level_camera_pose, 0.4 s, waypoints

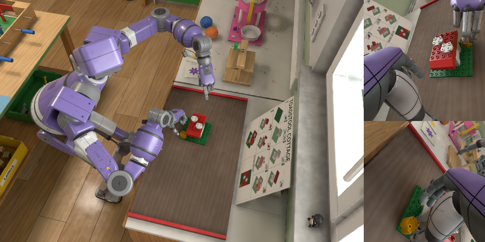R -4 1214 831, 32 94 -11, 32 0 95, 53, tips 15 13 125, 24 81 125, 7 81 126, -10 41 66. L 108 1160 1003, 0 100 0, -27 0 96, 56, tips 15 2 125, 15 -95 126, 7 -43 74, -10 -40 66. Base. Camera 1290, 0 81 58, 100 0 0
R499804458532594489532500595053t500500500i500500500m500500500r500500500 L527790501500600500473500596056t500500500i500500500m500500500r500500500 B500500500

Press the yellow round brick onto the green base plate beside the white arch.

R491789446532594489532500595082t500486500i500514500m500514500 Lm500500499
